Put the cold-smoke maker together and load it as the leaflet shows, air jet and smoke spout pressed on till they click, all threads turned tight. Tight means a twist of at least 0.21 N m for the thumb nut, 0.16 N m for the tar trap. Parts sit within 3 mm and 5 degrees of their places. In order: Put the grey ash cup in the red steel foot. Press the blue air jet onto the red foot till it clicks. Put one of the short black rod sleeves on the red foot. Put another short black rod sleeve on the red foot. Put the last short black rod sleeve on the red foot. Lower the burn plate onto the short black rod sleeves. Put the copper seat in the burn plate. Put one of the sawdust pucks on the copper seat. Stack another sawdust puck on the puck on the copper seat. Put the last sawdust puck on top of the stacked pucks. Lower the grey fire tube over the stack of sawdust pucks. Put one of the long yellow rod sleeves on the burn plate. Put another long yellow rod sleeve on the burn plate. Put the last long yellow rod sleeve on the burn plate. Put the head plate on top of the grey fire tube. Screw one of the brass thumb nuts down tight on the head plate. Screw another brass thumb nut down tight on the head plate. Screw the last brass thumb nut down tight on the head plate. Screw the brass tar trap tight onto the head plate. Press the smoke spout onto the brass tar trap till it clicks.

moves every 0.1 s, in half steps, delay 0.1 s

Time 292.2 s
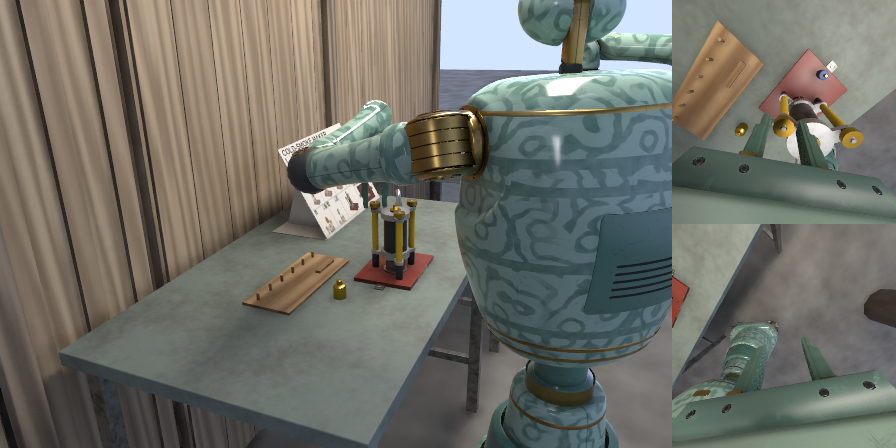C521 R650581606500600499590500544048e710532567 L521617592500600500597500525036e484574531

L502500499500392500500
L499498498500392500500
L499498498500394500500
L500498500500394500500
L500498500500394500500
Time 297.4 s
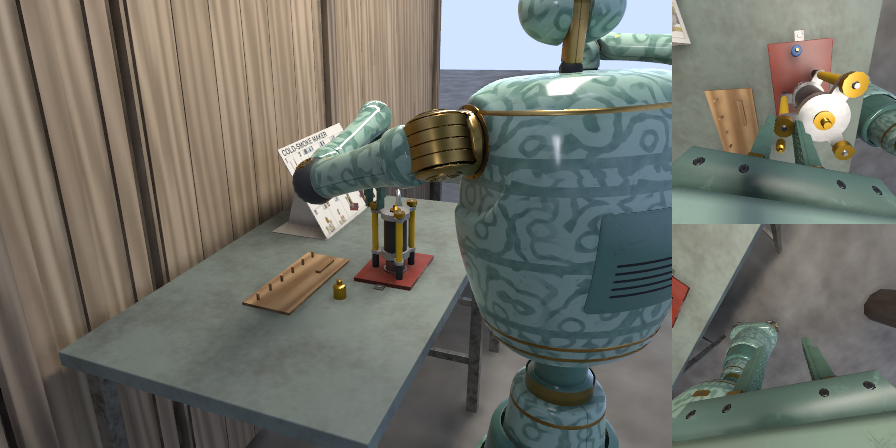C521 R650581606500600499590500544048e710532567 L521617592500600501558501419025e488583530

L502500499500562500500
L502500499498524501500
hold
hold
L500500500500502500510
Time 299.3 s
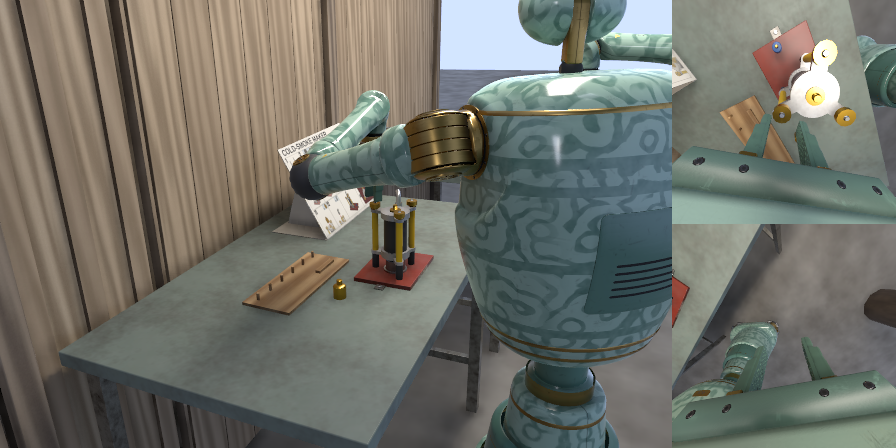C521 R650581606500600499590500544048e710532567 L519610589500600501549501413036e484578529

L478514460499438498500
L477528458500436500500e470508457
L479538457500438500500e475516454
L478548455500436500500e476518451
L478556455500436500500
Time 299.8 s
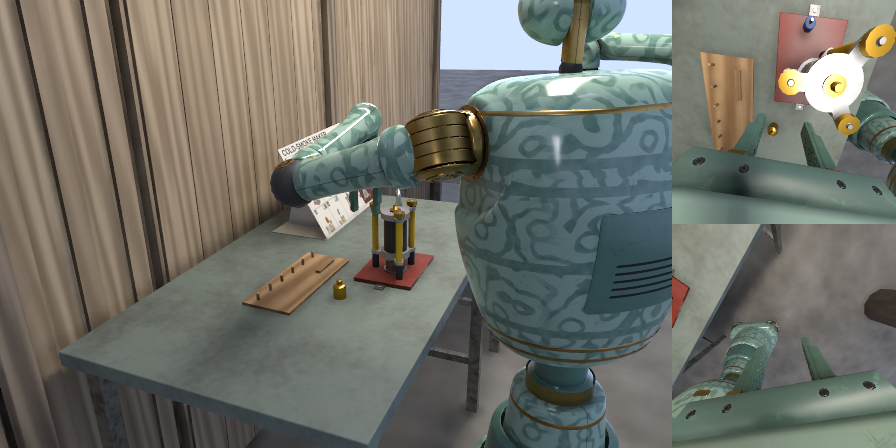C521 R650581606500600499590500544048e710532567 L514617579500600501587501451050e477579519

L477560458499436498500
L478558460499438498500
L480556461498442501500
L486542469500458500500
L492524482500474500500
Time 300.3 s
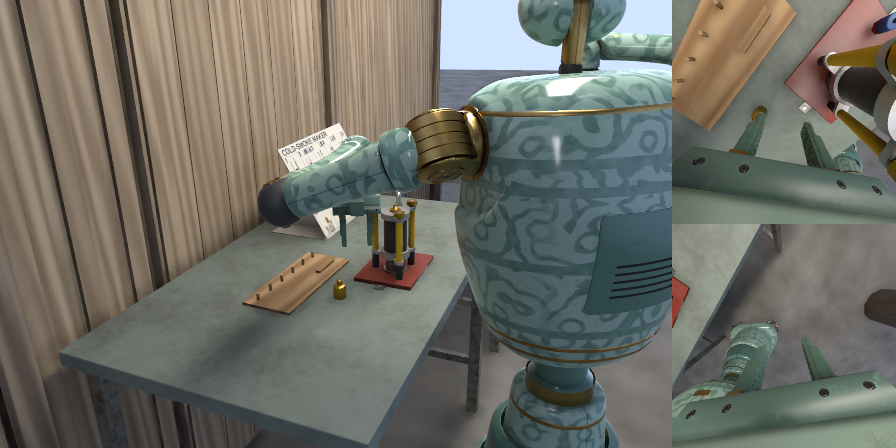C521 R650581606500600499590500544048e710532567 L508634567500600501599500510050e472584503

L496510491500488500500
L498504496500496500500
hold
hold
hold
B502497504
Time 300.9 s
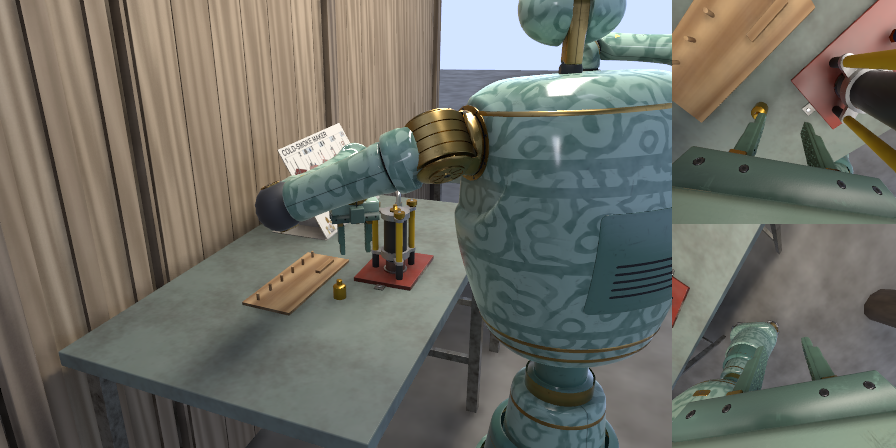C521 R650581606500600499590500544048e710532567 L507636566500600501599500516050e472584502

B505492512
B508487520
B512482528
B516478535
B519473542
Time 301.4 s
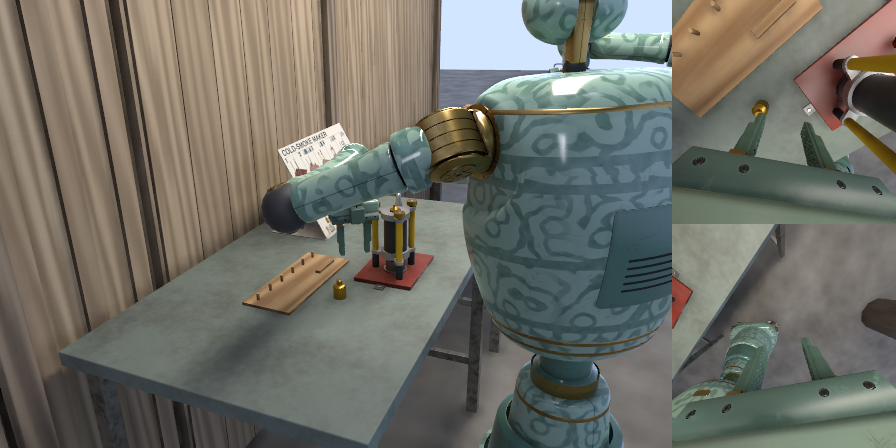C521 R646581615500600499586500550048e709532578 L506636565500600501597500523050e475584499

B521470548
B523467553
B526463558
B528461562
B530459565
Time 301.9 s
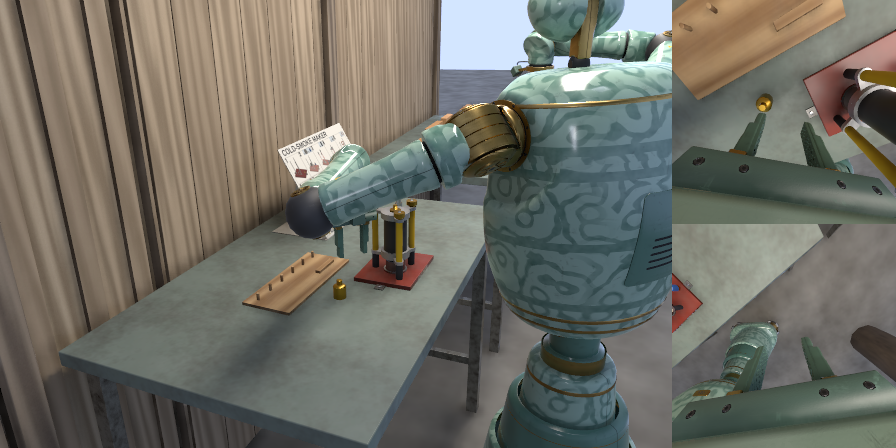C521 R629581643500600499573500569048e698532623 L505636562500600501589500545050e490584491

B530459565
B530459566
B529460565
B529459565
B528461563
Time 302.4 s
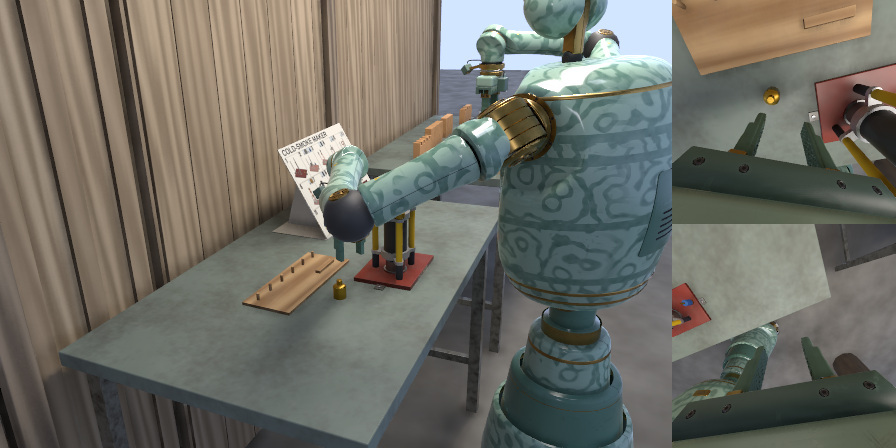C521 R604581668501600499553500585048e675532666 L503636558500600501575500566050e507584485

B526464558
B524466553
B522469549
B519473543
B515477535
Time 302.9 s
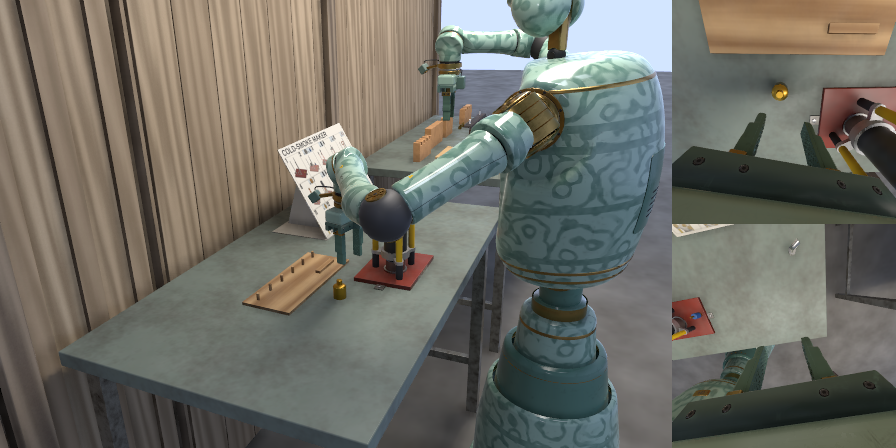C521 R579581683501600499535500594048e650532695 L503636556500600501561500579050e521584484

B512482528
B509487521
B506492513
hold
hold
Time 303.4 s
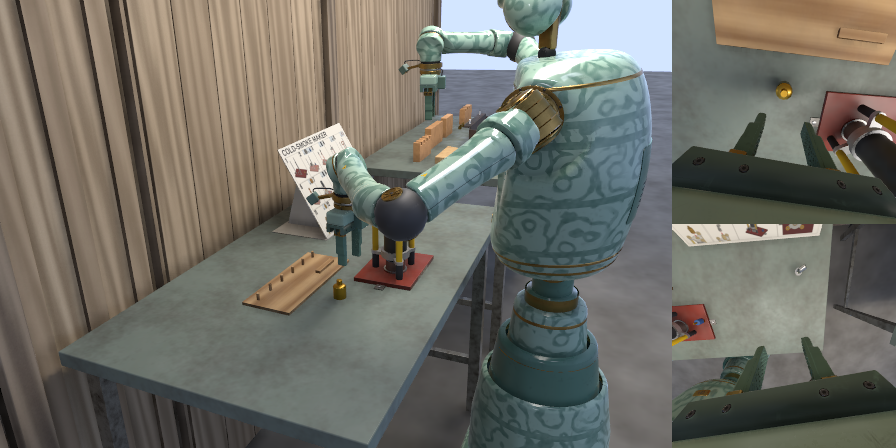C521 R570581687501600499529500596048e640532704 L503636554500600501555500583050e526584485

hold
hold
hold
L499514498
L498532495500498500500
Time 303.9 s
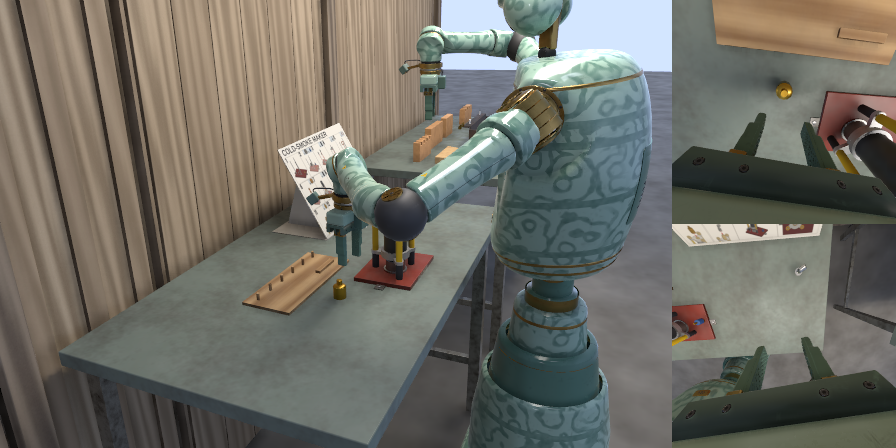C521 R570581687501600499529500596048e640532704 L503636554500600501555500583050e526584485

L484546503
L467552515500498500500
L471550517
L482544513
L492540506
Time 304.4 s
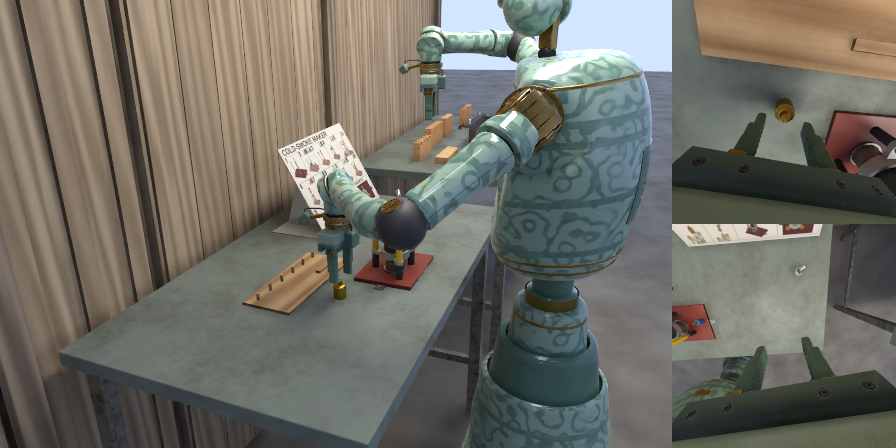C521 R570581687501600499529500596048e640532704 L497651557500600500554499584050e527592491

L498540501
L500536500
L500530500
L500516500
hold
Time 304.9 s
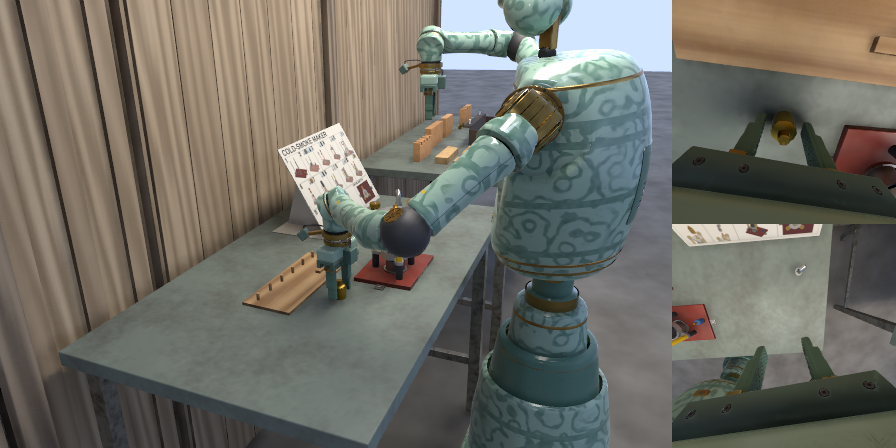C521 R571581687501600499529500596048e640532704 L496659557500600500554500584050e529596492

hold
L500498500500500500460
L500498500500500500460
L502498499500500500460
L502498499500500500490
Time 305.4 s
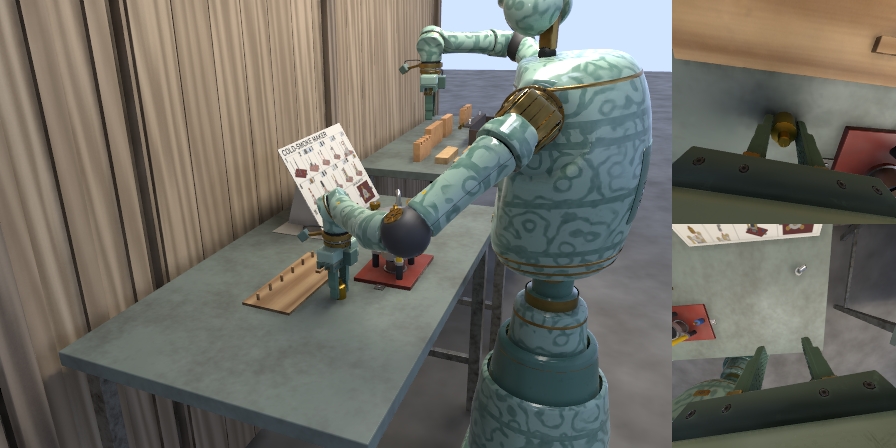C521 R571581687501600499529500596048e640532704 L496659557500600501554500584031e529596492

L500498500500500500490
L500498500500500500490
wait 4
L500484500
L503468501501498502500
L510450507500494500500
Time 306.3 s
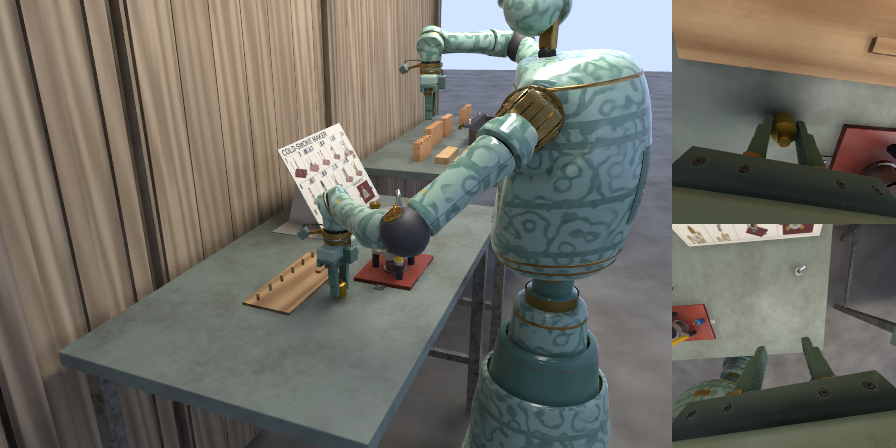C521 R570581687501600499529500596048e640532704 L497656557499600501553500585031e528594491

L519436513500488500500
L532424523500480500500
L542418532499474498500
L545418533499472498500
L546418534499470498500
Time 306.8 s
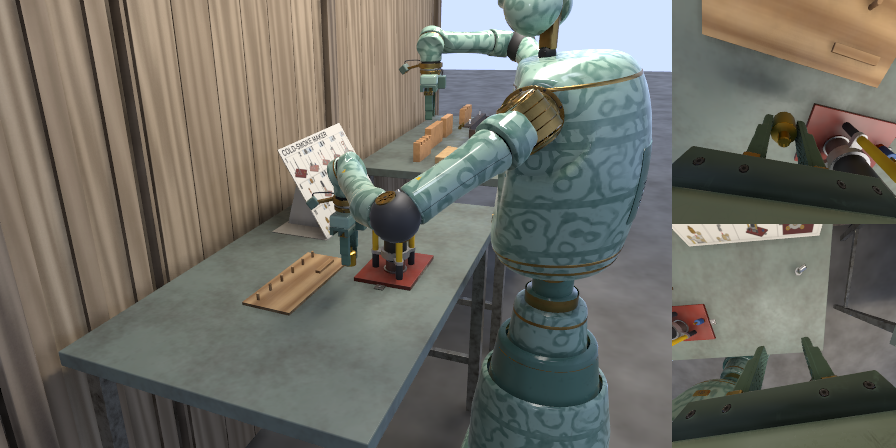C521 R571581687501600499529500596048e640532704 L504638563499600501539499592031e524588492

L548418534499470498500
L548416535500470500500
L549418537500468500500
L552422538499466498500
L555430539499466498500
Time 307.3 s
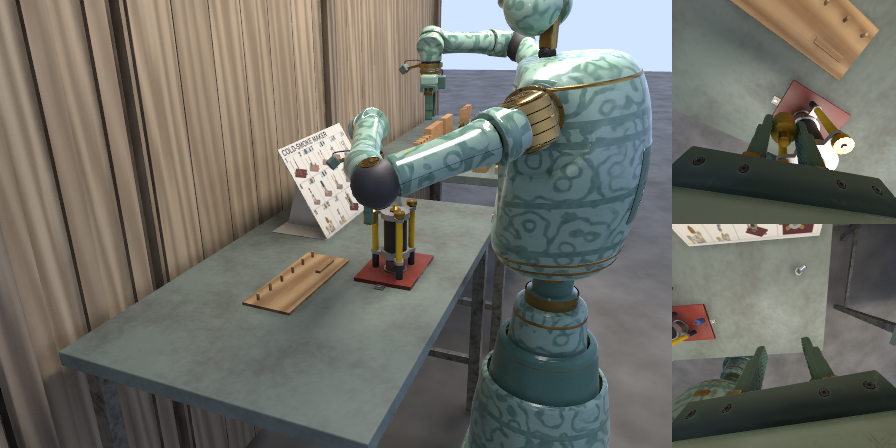C521 R571581687501600499529500596048e640532704 L517616573499600501510499600031e516574500

L555442541499466498500
L555460541499464498500
L553476540500466500500
L549494537502468499500e495486548
L544508531502472499500e499500542
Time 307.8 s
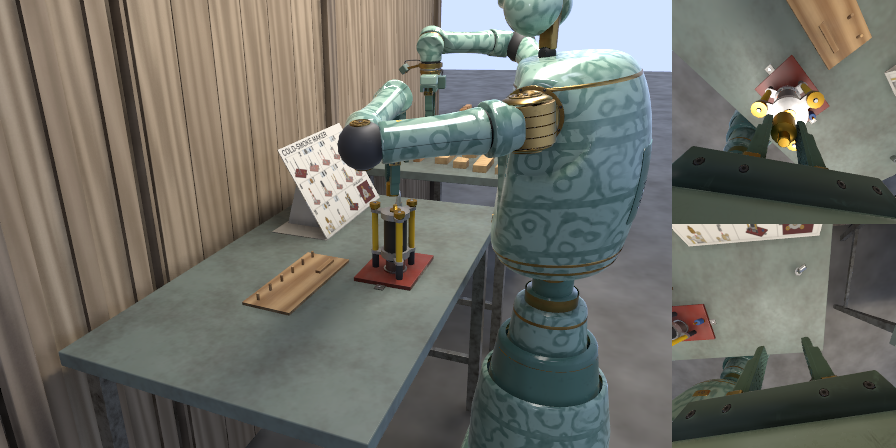C521 R571581687501600499529500596048e640532704 L533605585500600500474500597031e511559517

L530520519500482500500e500512530
L513524510500492500500e502518514
L503516503
hold
hold
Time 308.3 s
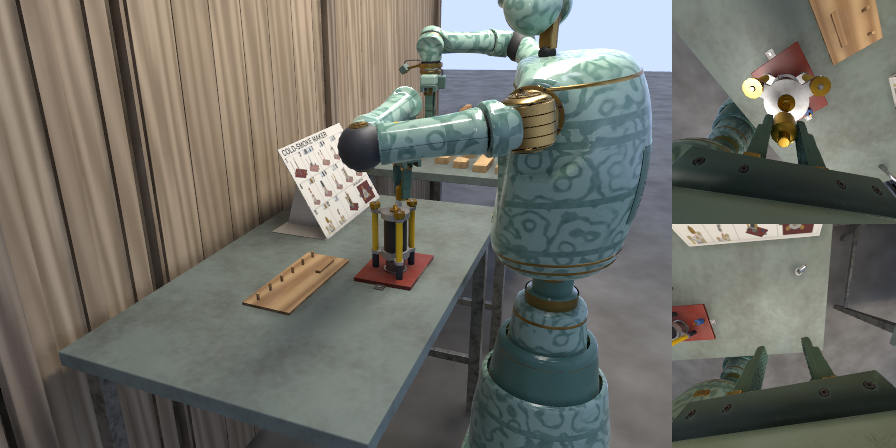C521 R570581687501600499529500596048e640532704 L537609588500600500466500594031e511562521

hold
L492500497
L483502492
L479502492
L481502491
L489506496
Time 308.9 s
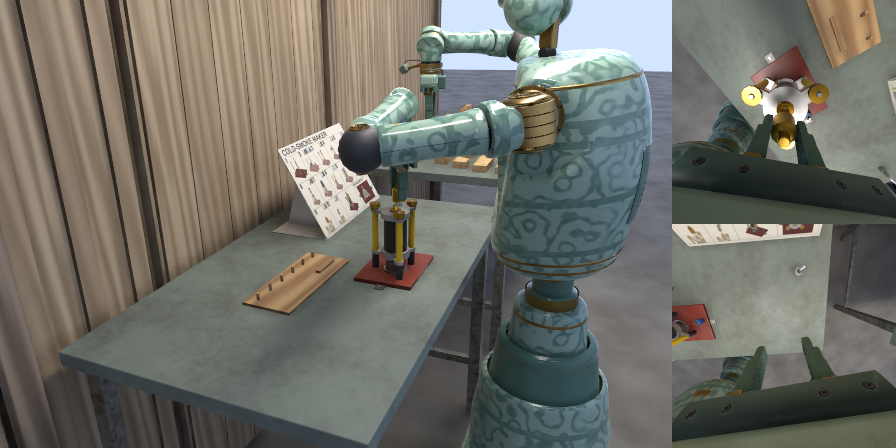C521 R570581687501600499529500596048e640532704 L534610586500600500466500594031e511563518

L497510499
L500510500
L500508500
L502508499
L502508499
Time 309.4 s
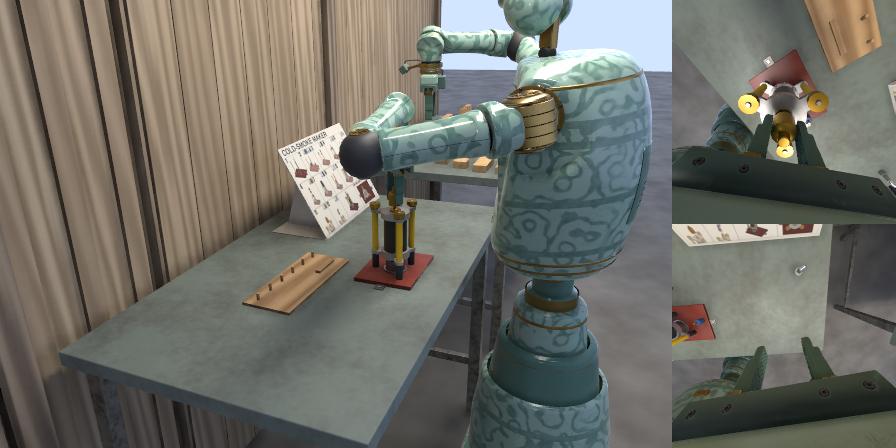C521 R571581687501600499529500596048e640532704 L533612586500600500466500594031e511565517

hold
hold
hold
L502502499
L500506500502508499500
L500504500502542499500
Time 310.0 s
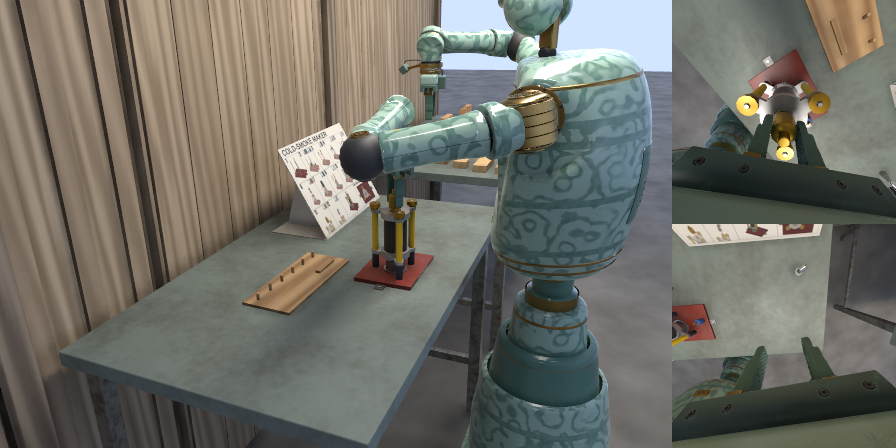C521 R571581687501600499529500596048e640532704 L533614586500600500467500594031e512567517

L500504500500580500500
L500504500500596500500e507536501
L500504500500600500500
L500504500500602500500
L500502500502602499500
